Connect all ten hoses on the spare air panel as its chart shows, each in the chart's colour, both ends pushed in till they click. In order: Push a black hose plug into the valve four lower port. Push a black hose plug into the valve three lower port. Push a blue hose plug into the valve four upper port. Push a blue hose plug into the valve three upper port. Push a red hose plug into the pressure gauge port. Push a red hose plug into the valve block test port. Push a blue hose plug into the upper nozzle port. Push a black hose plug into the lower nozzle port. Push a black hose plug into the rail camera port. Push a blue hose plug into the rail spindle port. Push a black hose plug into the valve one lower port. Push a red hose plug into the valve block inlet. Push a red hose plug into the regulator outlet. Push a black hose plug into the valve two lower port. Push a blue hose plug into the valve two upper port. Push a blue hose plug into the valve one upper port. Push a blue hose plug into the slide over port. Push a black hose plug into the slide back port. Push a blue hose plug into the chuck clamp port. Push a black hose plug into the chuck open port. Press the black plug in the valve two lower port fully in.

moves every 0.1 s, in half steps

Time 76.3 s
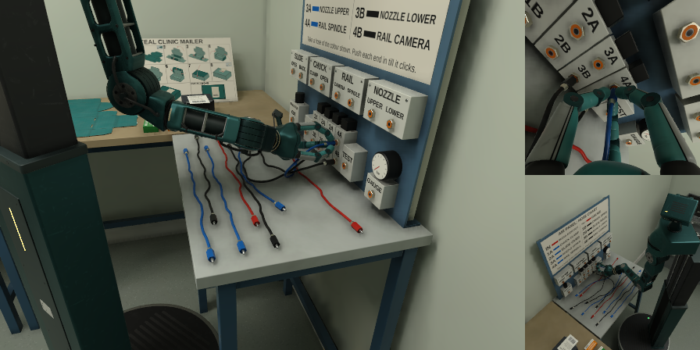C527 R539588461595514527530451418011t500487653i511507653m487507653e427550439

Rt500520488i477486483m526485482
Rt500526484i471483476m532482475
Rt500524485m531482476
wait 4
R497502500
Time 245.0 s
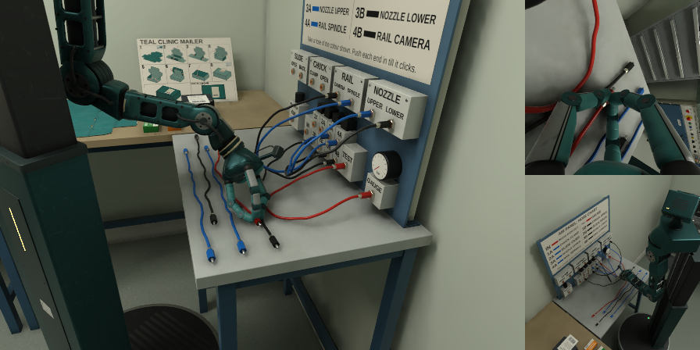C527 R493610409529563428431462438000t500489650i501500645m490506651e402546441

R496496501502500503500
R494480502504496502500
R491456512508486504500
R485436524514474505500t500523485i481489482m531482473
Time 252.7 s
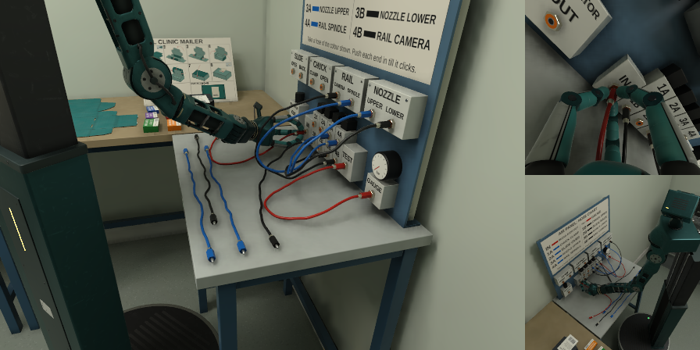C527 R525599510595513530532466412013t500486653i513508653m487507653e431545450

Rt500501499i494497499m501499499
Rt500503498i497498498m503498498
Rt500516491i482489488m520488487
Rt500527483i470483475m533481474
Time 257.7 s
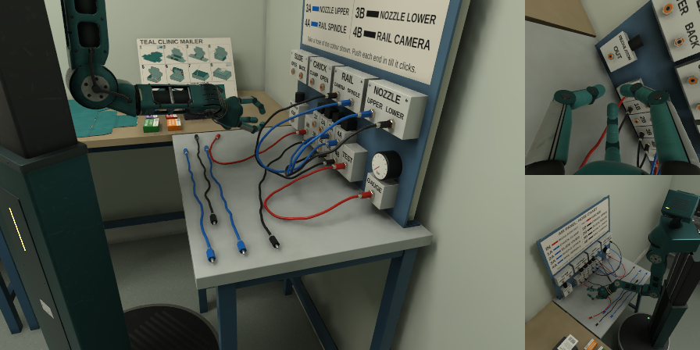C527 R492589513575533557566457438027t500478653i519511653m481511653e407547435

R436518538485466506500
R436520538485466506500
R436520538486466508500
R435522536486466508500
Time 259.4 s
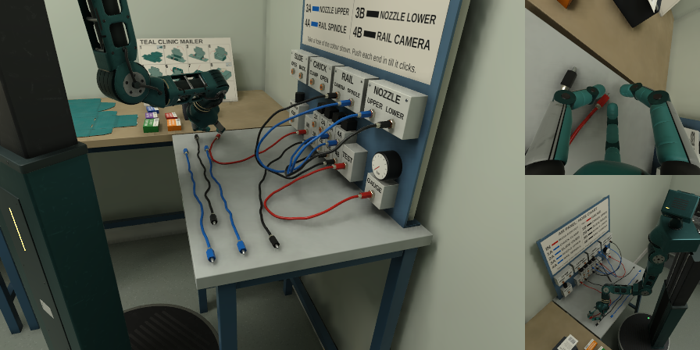C527 R456603534515564575591461515027t500478653i519511653m481511653e420547445

R500500500
R502502499
R510512497500502500500
R522524496500504500500
R518530497500504500500
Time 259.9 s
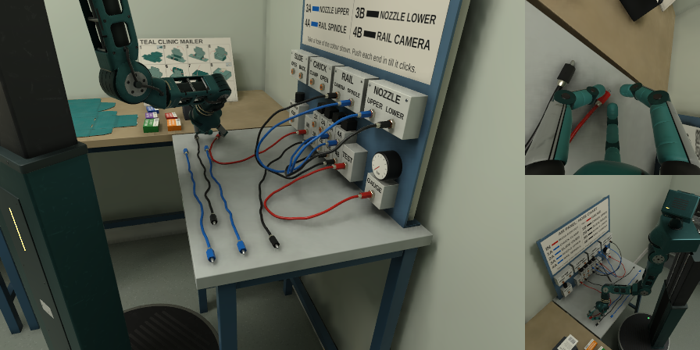C527 R459606533516564575591461514027t500478653i519511653m481511653e421547446

R507528500t500504500i497498500m503498500
R500520500t500506500i495497500m505497500
R500510500t500506500i495497500
R500504500t500504498i495497498m504498498
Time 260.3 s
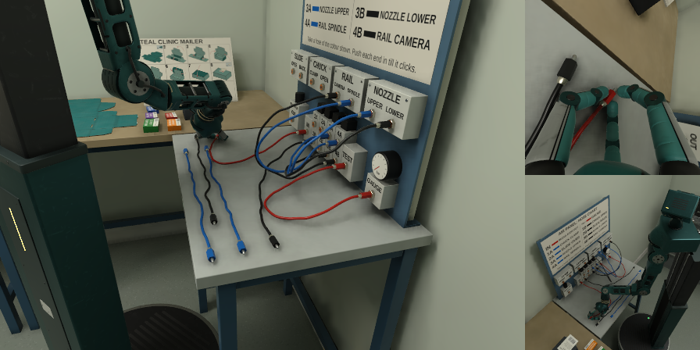C527 R459610533516564575591461513016t500484653i515508653m485509653e422547447

R500504500t500509496i489493494m511494494
R500506500t500506497i493496496m508495496
R500506500m506497497
R500506500m506496497
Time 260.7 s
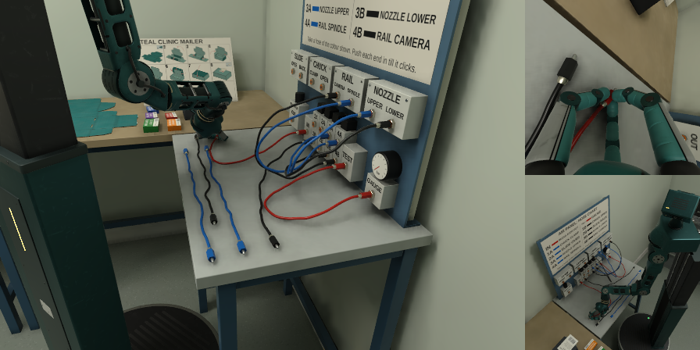C527 R459610533517564575591461513008t500486651i507504649m487508651e422547447

R500508500t500507497i496498498m510494495
R500510500t500514493i488493492m518489489
R500512500t500522486i479488483m528484479
Rt500527482i477487479m533481472
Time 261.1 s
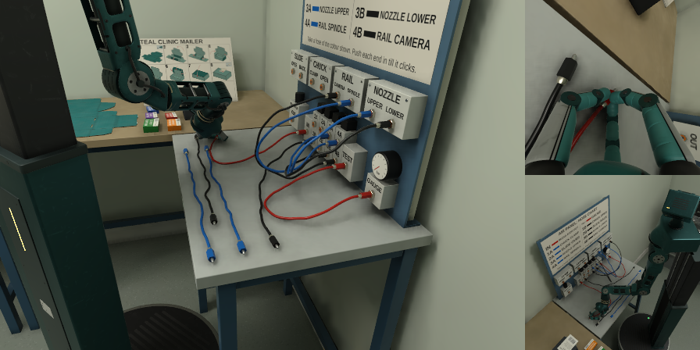C527 R459610533517563576591461513002t500488651i503502646m489506650e422547447

Rt500529479i474485475m535480468
Rt500529480i476486477m534480469
Rt500528481i477486478
hold
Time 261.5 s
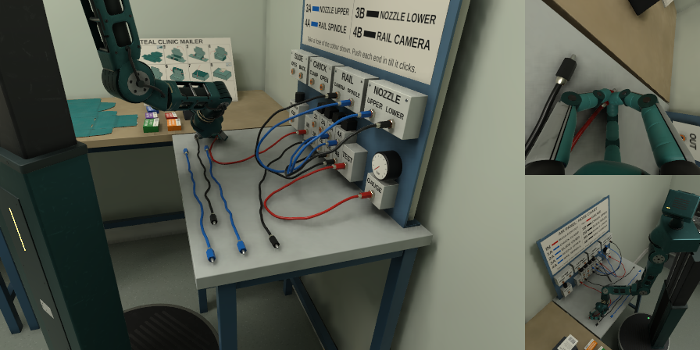C527 R459610533517563576591461513000t500489650i502501645m489506650e422547447

hold
R499510498
R499506498
R499496498
R500482500497504500500
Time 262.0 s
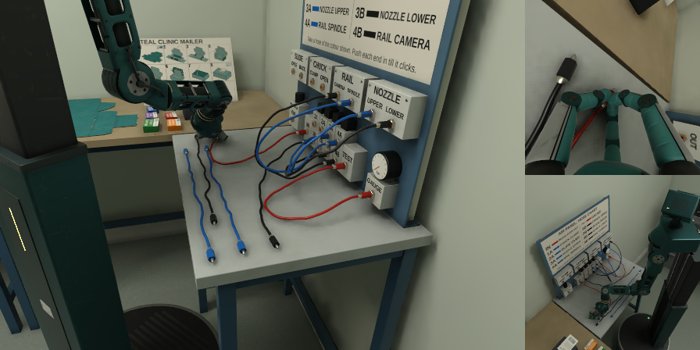C527 R459609533517564575591461513000t500489650i501500645m489506651e422547447

R504456502496516498500
R510436503494528495500t500522486i482490484m529483475
R516418505491536492500t500518490i487492490m525485481
R523412508493538490500i487492489
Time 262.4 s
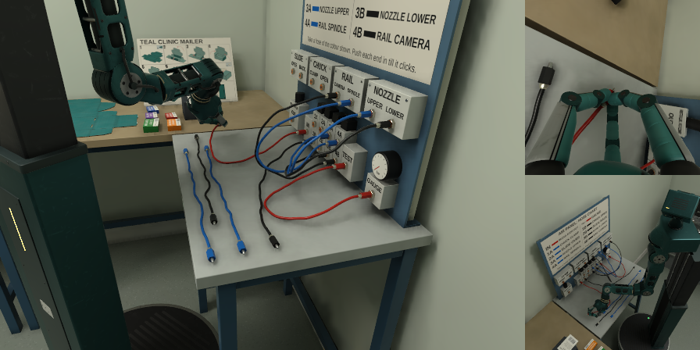C527 R462595534534567566590457496000t500489650i500500645m489506651e418547443

R536410511493538490500m525485481
R546418511491536492500t500519489
R564436512491536492500t500520488i486492488m525485480
R580456513493538490500m525485480
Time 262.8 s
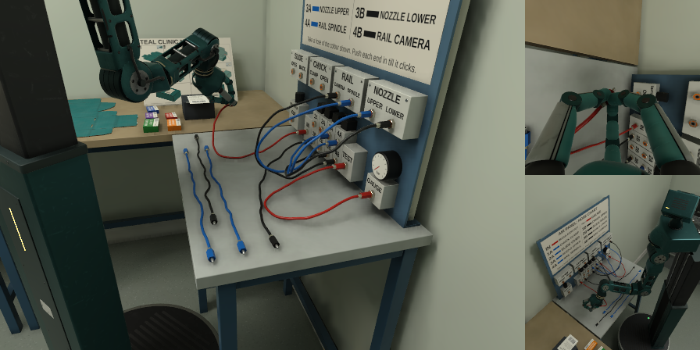C527 R474580535554567550584451476000t500489650i500500645m489506651e420547447

R590482513493538490500m525484480
R594502512491536492500
R596518511491536492500t500523486i483490485m529483476
R593528510493538490500t500526483i480488481m532481471
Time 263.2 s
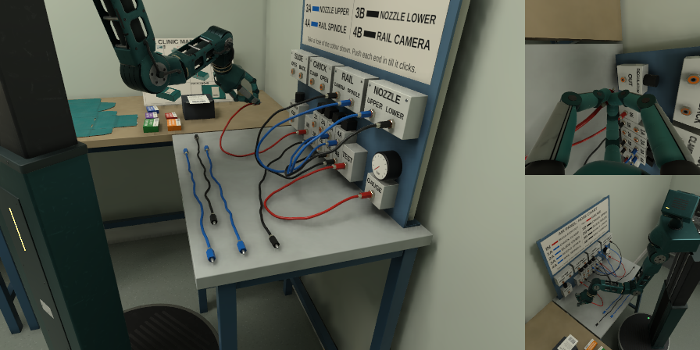C527 R494581537569566530571444458000t500489650i500500645m490506651e428544458

R584538512493538490500t500528481i477487477m535479467
R574546515491536492500m535479467
R558552514491536492500m535479467
R542552513493534490500m535479467
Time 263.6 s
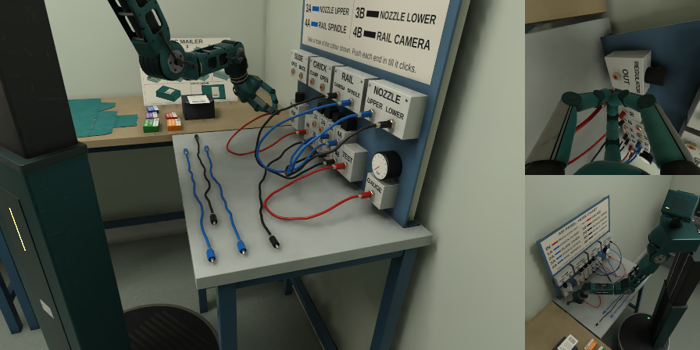C527 R509590539578562506554437444000t500489650i500500645m490506651e436539470

R531544512495526494500
R526534511496518495500
R518520507
R507508502500504500500
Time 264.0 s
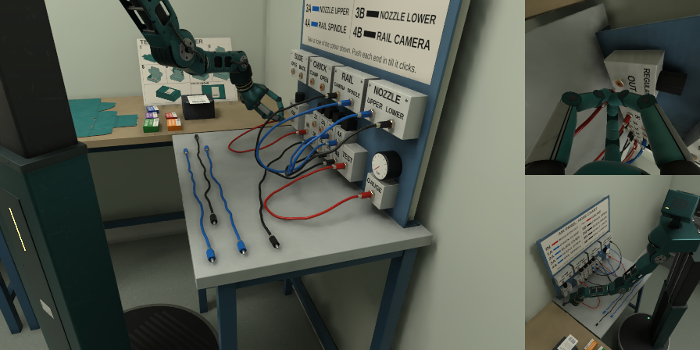C527 R514596541580560495545434440000t500489650i500500645m490506651e441534479

Rt500526483i479488480m533480469
Rt500520488i485491487m527483477
Rt500519489i486492488m526484479
Rm526484479
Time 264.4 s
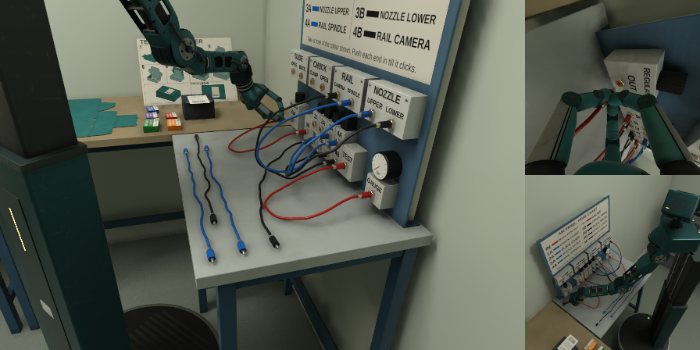C527 R514596541580560495545434440000t500489650i500500645m490506651e441533480

R503500500m526484479
R510500503500504503500
R516498505498510504500
R518496504
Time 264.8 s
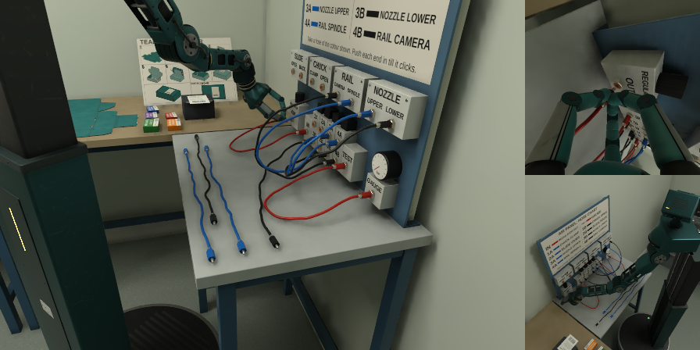C527 R516596541579561491544435438000t500489651i500500645m490506651e443531482

R514498502
R511500502
R511498504
R516498505t500522487i483490485m529482475
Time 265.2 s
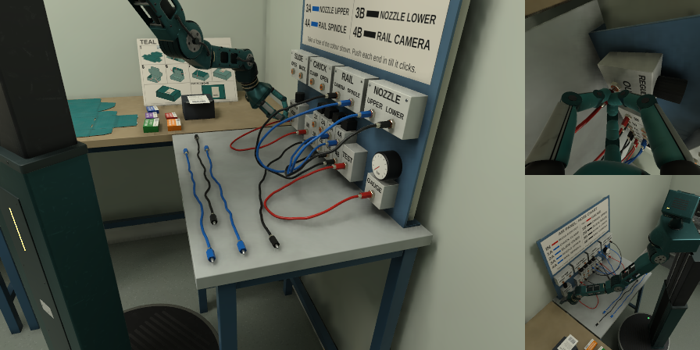C527 R517596542578562490544435439000t500489650i500500645m490506651e445529484

R519498506t500525484i480488481m532480470
R518498507t500528481i477487477m535479466
Rm535479466
Rm535479465
R514498505t500529480i477487477m535480466
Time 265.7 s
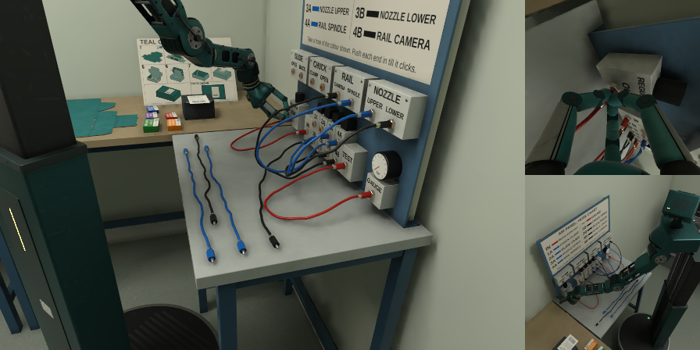C527 R518596542578562490544435439000t500489650i500500645m490506651e446528485

Rt500528480i478487478m535480467
R510500503t500520487i486492487m527484478
R507500502t500504497i503502501m508495494
Rt500491502i517510507m494504501
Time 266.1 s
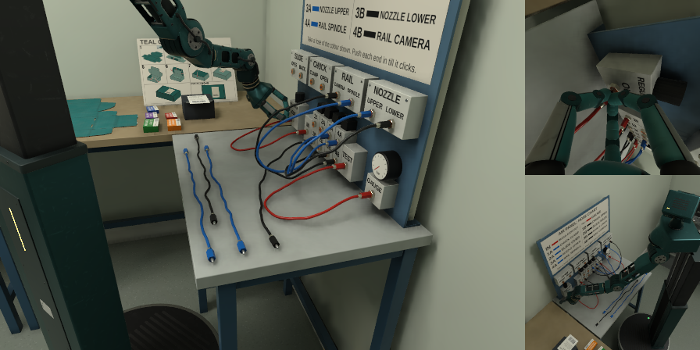C527 R518596542578562490544435438001t500488650i501501645m489506651e446528485

Rt500489503i518510508m491505502
R503502500t500489503m490506502
R496502498t500495501i509505503m495503501
R496502498503492488500t500499500i508505502
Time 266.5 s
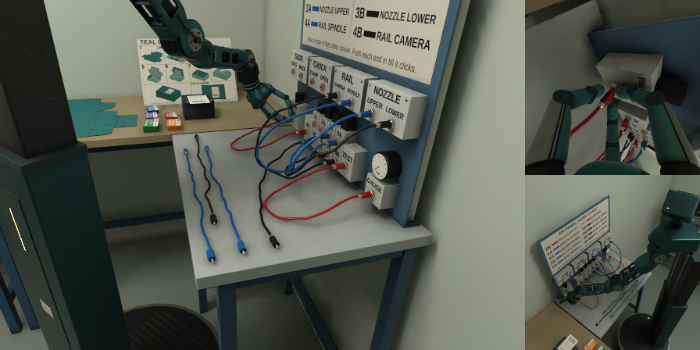C527 R518596542579561491544434438025t500477653i515508651m481511652e446529485

R496506495506486478500t500501500i508505502m501500500
R495510494507482472500i507504502
R494508495506482471500t500501500i502501501
R492508493506482471500i499500500
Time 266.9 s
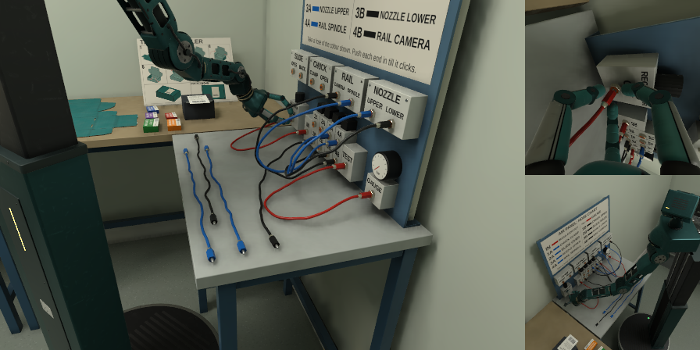C527 R518597541590544504538429441028t500478653i521512653m481511652e440535477

R492510493507482470500
R492510493508482471500i498499499
R494510495507482472500
R496506495504488482500
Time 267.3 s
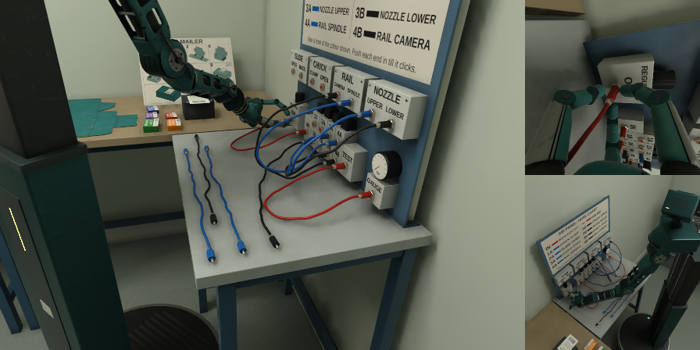C527 R516599540595525517530425441027t500478653i519511652m481511652e436539472

hold
hold
Rt500503500i498499500m502499500
Rt500506500i496498500m504498500
Rm504498500
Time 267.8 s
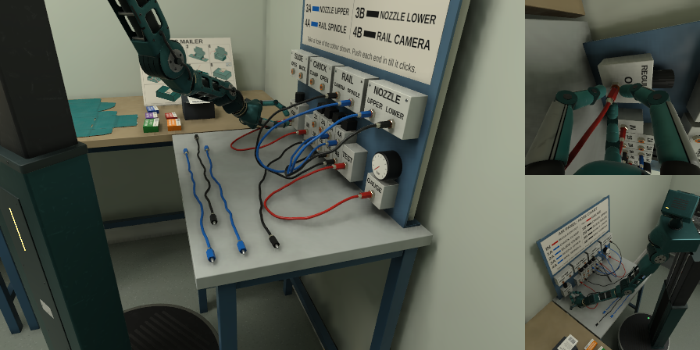C527 R516599540595524518530425441022t500481653i518510652m483510653e435539471

R500500500t500506500i496498500m504497500
Rt500506500i496498500m504497500
Rt500501500i496498500m505497500
Ri496498500m505497500
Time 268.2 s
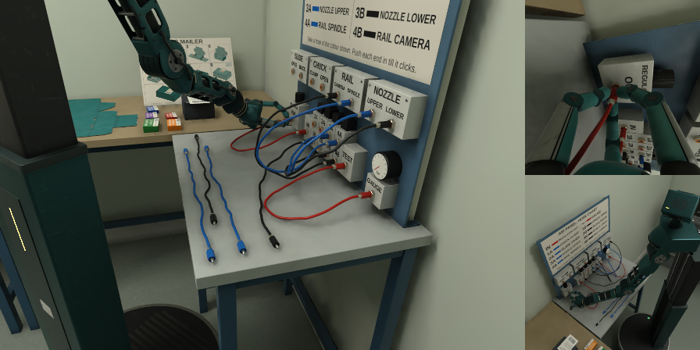C527 R516599540595524518530425441012t500487653i513508652m487507653e435539471

Ri496498500m500500499
Rt500507497i493496497m508495496
Rt500520489i479488485m523487484
Rt500526484i471483476m531482475
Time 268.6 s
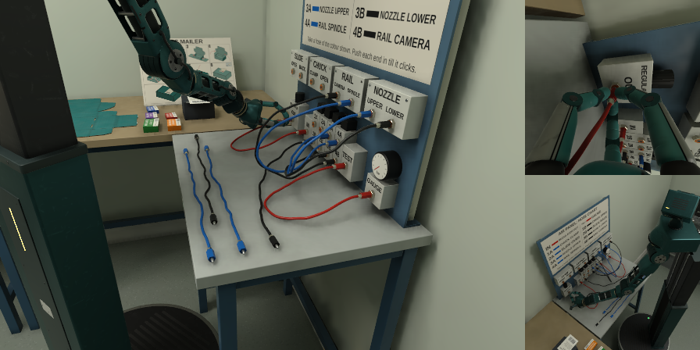C527 R516599540595524518530425441008t500488652i511506652m489506652e436539471

Rt500524485i472484477m530483476
Ri473484478m529483477
hold
Rt500525484i471484476m531483475
Rt500529480i467481470m535480468
R500500500500500503500t500532477i464479465m538478463
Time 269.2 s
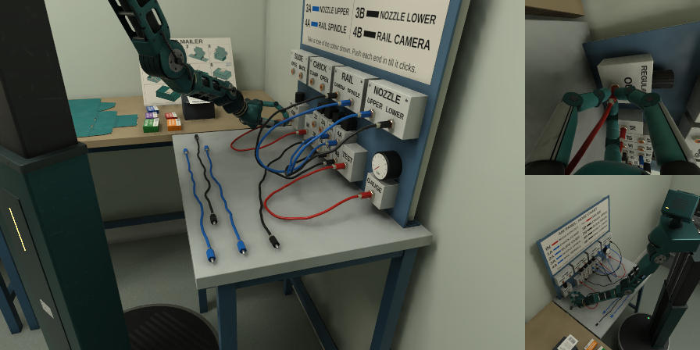C527 R517599540595524518530425441006t500489652i510506651m490506652e436539471

R504500502498500504500
R510500503t500529480i466481469m536480467
R518500504t500524485i472484477m530483475
R525500506t500527482i469482473m534481471
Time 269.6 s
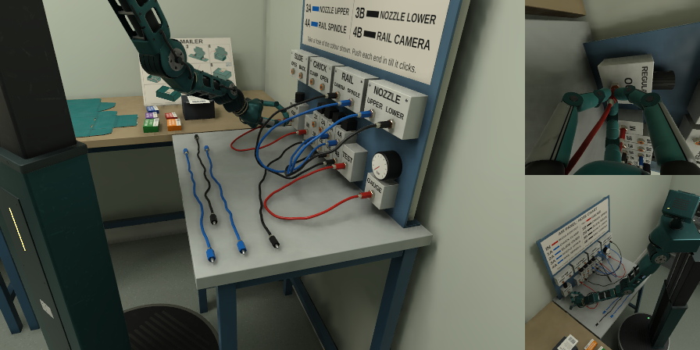C527 R517599540595525518531425442006t500489652i510506651m490506652e436538472

R532498509t500530479i466481469m537480466
R534498509t500531478i464480467m538479464
R537500510t500531477i465480466
R530498507
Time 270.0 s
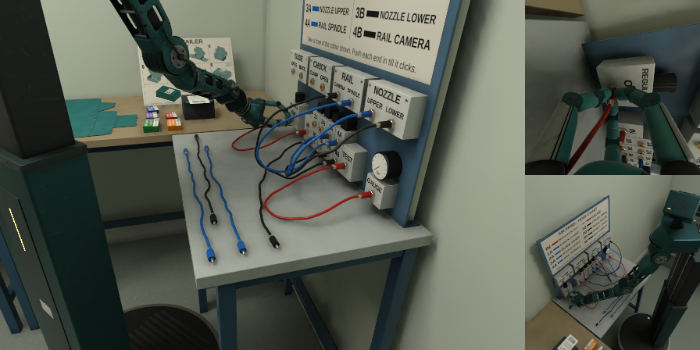C527 R518599541595525518531425442006t500489651i510506651m490506651e438537474

Rt500531478
hold
hold
R521500504
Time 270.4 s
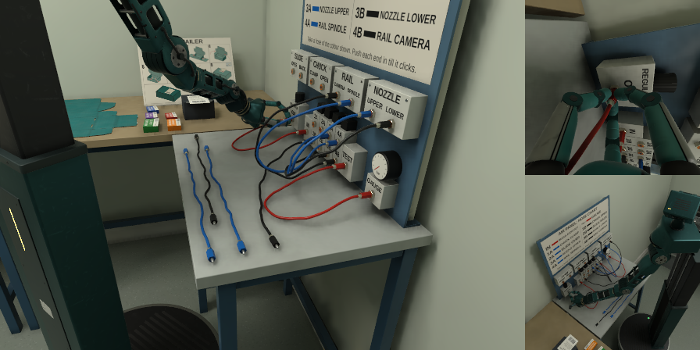C527 R518599541595526518531425442006t500489651i510506650m490506651e438537474

R508500501
R502498499
R496498498
R495498496
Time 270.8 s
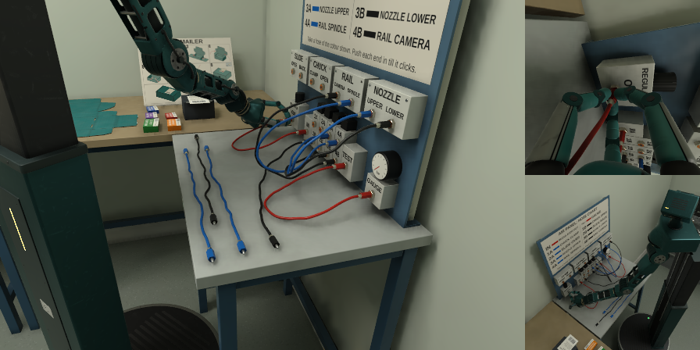C527 R518599541595525518531425442006t500489651i510506650m490506651e437538472

hold
R496500498
hold
hold
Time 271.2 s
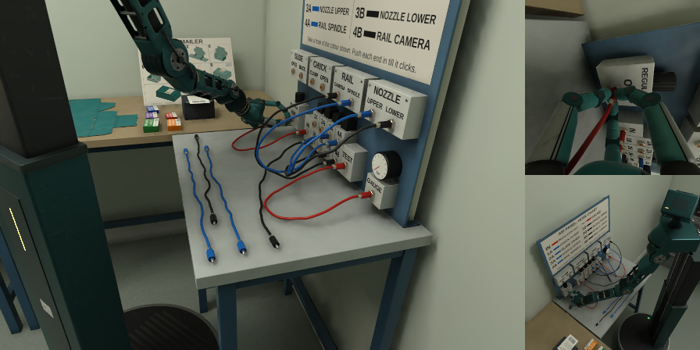C527 R518599541595525518531425442006t500489651i510506650m490506651e437538472

R497500500t500525484i471483477m530483475
R500500500t500509496i489494494m512493494
Rt500499500i501500500m500500501
R502500499t500499500m499500500
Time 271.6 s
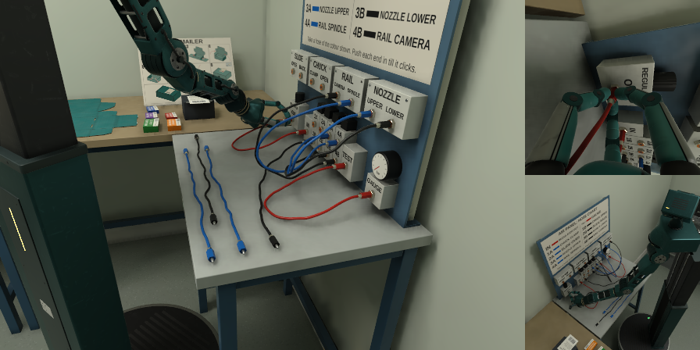C527 R518599541595525518531425442009t500487652i511506651m489506653e437538472

Rt500499499i501500499m499501499
R500500500t500499499i501501499m499501499
R482494496t500495500i505503500m495503500
R461484492t500491500i508505501m492505500
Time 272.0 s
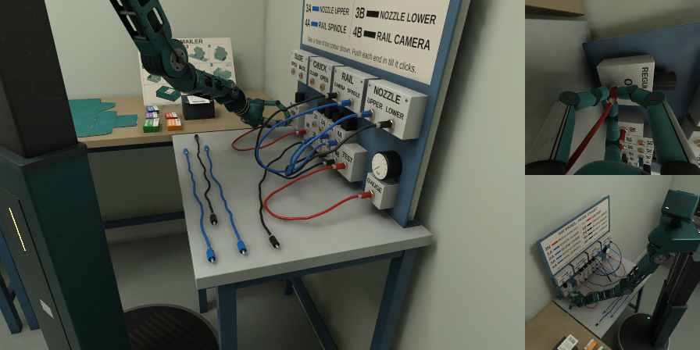C527 R517598541595526518531425442015t500484652i514508651m487508652e436539471

R442470489t500493500i506504501m494504500
R432458489501498502500i503502501
R434454489498486507500t500499501
R443458490496472511500t500501501i499500501m500500501
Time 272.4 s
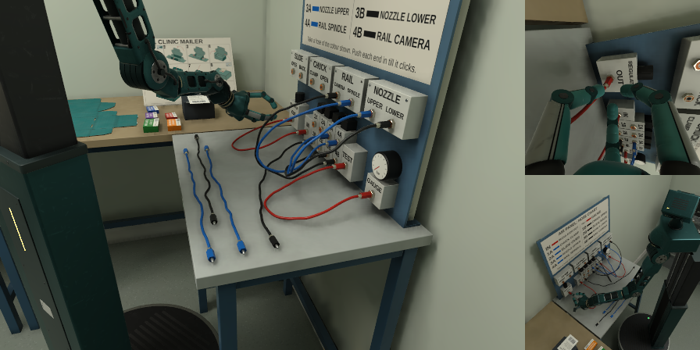C527 R504591538594528521535426443029t500477652i520511652m481511652e426544460

R446468491495466514500t500503499i495497498m505497498
R443480490495464514500t500501500i499500500m501500500
R437492490495464514500
R436502488495464514500
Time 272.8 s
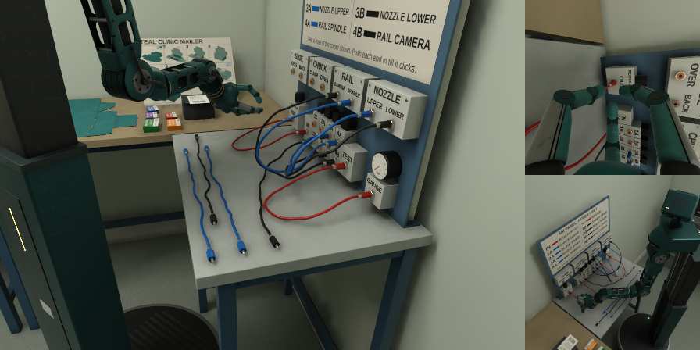C527 R491587537582539543556428458025t500479652i518510652m482510652e420547448

R434510489495464514500
R436514491495464514500
R437516490495464514500
R437518490495464514500
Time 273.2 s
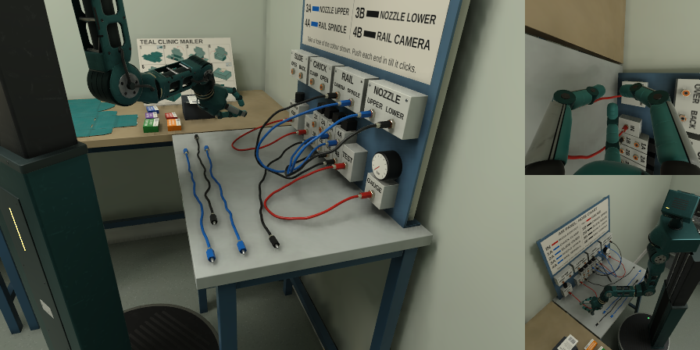C527 R477589535564548560571434477026t500478653i519511652m482511652e416547441

R436520488495464516500
R437520490495464516500
R438520491495464514500
R438522491495464514500
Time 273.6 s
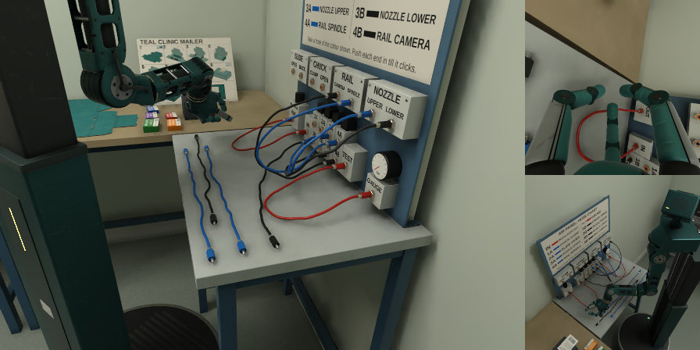C527 R462594533541556572581441499026t500478653i519511652m482511652e414547438

R438520491495464514500
R444520492495464514500
R448520494494464515500
R454520495494464515500
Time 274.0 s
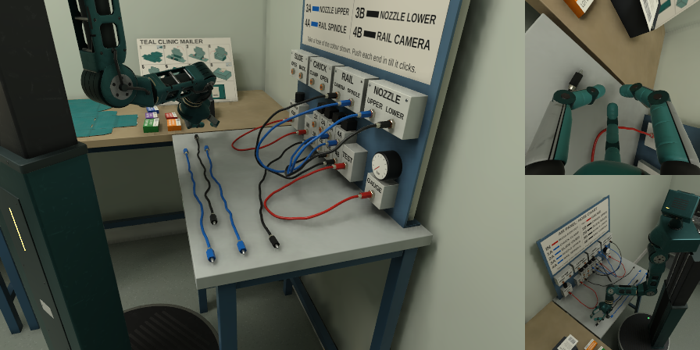C527 R450598532516561578583450523026t500478653i519511652m482511652e415547439

R459518496495464514500
R465516496495466514500
R469514496495468514500
R472512496496474511500
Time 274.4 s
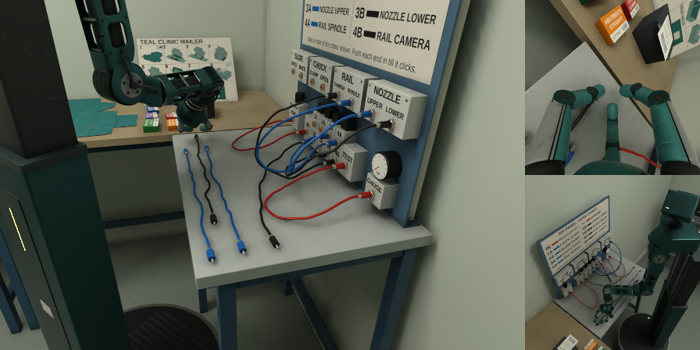C527 R441602531490564576580459544026t500478653i519511652m482511652e419547444

R482508499498484507500
R492504499
R497500500500498500500
hold
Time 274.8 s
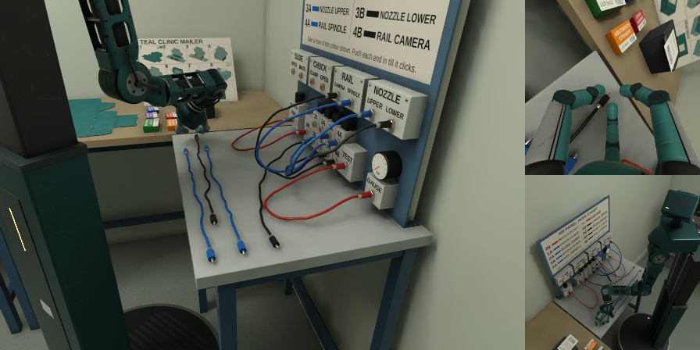C527 R438603530483564575577462551026t500478653i519511652m482511652e420547446

R500500500
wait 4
R503500500
hold
hold
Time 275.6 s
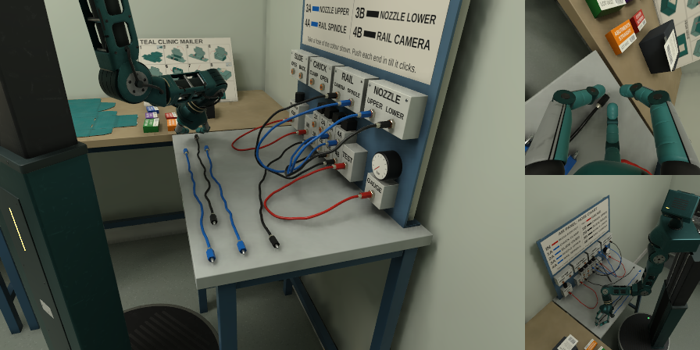C527 R439603530483564575577462551026t500478653i519511652m482511652e420547446

hold
R512512503
R523524508
R520530507
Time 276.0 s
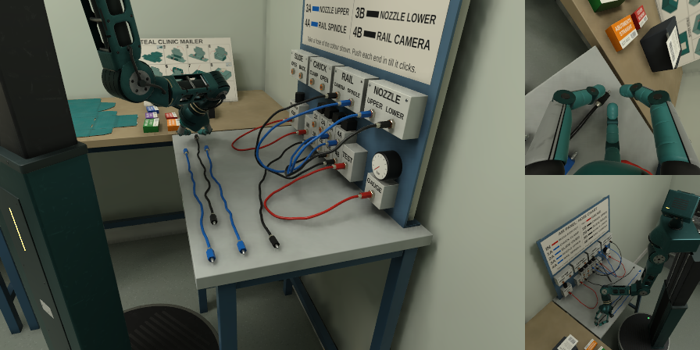C527 R441605531483564575577462551026t500478653i519511652m482511652e422547448

R510528503t500503500i498499500m502499500
R502520499t500505500i496498500m504498500
R499510498t500505500
R499506498t500504500i496498500m504498500
